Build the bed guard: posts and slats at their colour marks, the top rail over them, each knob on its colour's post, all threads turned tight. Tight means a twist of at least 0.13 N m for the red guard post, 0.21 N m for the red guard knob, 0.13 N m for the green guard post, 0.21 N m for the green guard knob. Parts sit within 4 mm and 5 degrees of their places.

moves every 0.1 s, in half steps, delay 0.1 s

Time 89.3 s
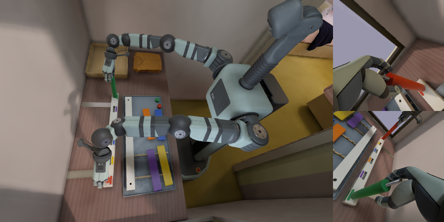C558 R454684407499600499477499403038t513514605i520564605m505564605r491534555e530629431 L467683276500600501496499600038t513486604i520435605m506436605r491466555e540630312

hold
hold
hold
R508498494
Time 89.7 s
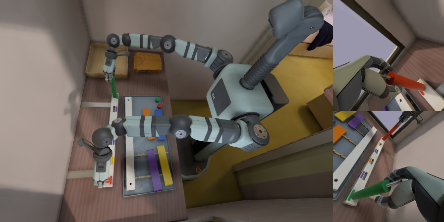C558 R454683407499600499478498403038t513514605i520564605m505564605r491534555e530629431 L467683276500600501497499600038t513486604i520435605m506436605r491466555e540630312

hold
R510496495
hold
hold
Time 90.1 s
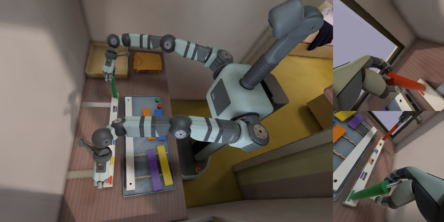C558 R454683406499600499478498403038t513514605i520564605m505564605r491534555e530628431 L467683276500600501497499600038t513486604i520435605m506436605r491466555e540630312

R507498498t500502500i500498500m500499500 Lt500499500i500501500m500501500
Rt500505500i500495500m500495500 Lt500495500i500504500m500504500
Rt500505500i500495500
Rt500505500i500495500m500495500 L508498500i500504500m500504500
Rt500505500i500495500m500495500 Lt499497500i500504500m500504500
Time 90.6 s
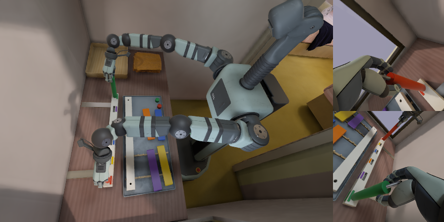C558 R454683406499600499478499403029t513518605i520560605m505560605r491534555e530628431 L467683276500600501497499600031t513483604i520439605m506439605r491466555e540630312

Rt500505500i500499500m500495500 Lt499497500i500504500m500504500
Rt500505500m500495500 Lt500496500i500504500m500504500
Rt500501500i500497500m500499500 Lt500501500i500504500m500504500
Rt501509497i499492498m500496498r500500499 Lt500502500i500504500m500502500
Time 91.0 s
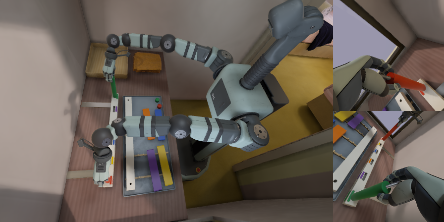C558 R454683406499600499478498403023t513522605i520560606m505556606r491534555e530628431 L467683276500600501497499600025t513481604i520444605m506443605r491466555e540630312

R508498497t501518494i499488497m500492496r500500497 Li500504500m500499500
Rt502524491i498486496m499489495 Lt500495499i500501499m500502499
Lt501485497i499504499m499506498r500500498
Ri498486496r500500498 Lt501481495i499506498m499508497
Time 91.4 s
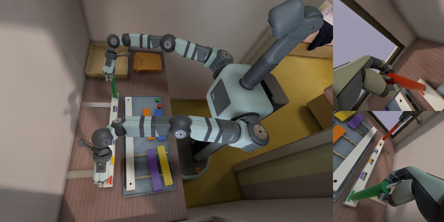C558 R454683406499600499477499403020t512523604i520558605m505554604r491534553e530628431 L467683276500600501497499600024t513481604i520445605m506444605r491466555e540630312

Rr500500498 Lt501484496i499507498r500500497
Rr500500498 Li499508497m500509497
Lt501485496r500500498
Rr500501498 L510498498i499508498r500500498
R510496495 Lt501484496i499507498m500508497r500500498
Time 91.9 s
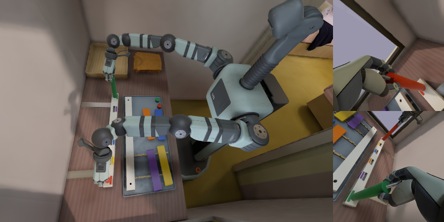C558 R454683406499600499477498403020t512524604i520558606m504554604r491534550e530628431 L467683276500600501497499600021t513479604i520446604m505445605r491466552e540630312

L508498500
Rr500501498 L508498500r500499498
R508496497500502500500
R508496497500510500500 L507498498501510501500
